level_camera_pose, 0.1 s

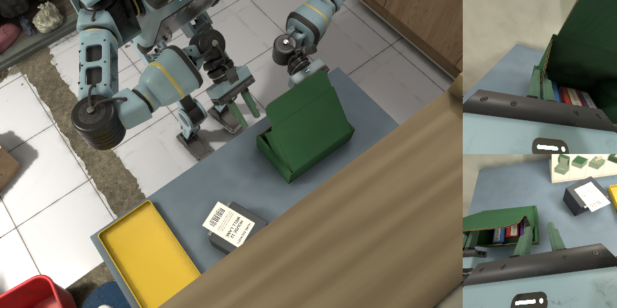R -6 936 520, 46 67 -59, -74 -7 -67, 32. L 222 1034 619, 58 11 -81, -81 -1 -59, 2. Base. Camera 1914, -5 91 41, 100 6 0
R499734380546567441426493433032 L556758405558511419419499441002 B500500500

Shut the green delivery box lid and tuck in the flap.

R501727379542576451442481421043 L556759405558512420419498441000
